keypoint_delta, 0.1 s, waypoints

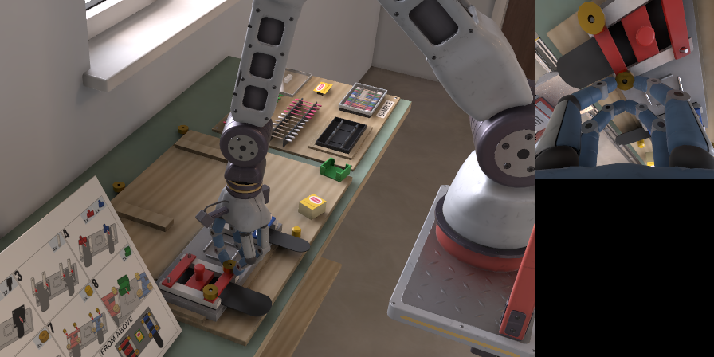R 4 831 976, 0 100 0, -65 0 76, 17, tips 19 -16 145, 18 17 146, -18 4 145, -18 -5 145. Camera 899, 4 56 83, 100 -6 0

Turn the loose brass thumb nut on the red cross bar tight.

R500500497487500509509500491t500527485i500459474m500463471r500536472
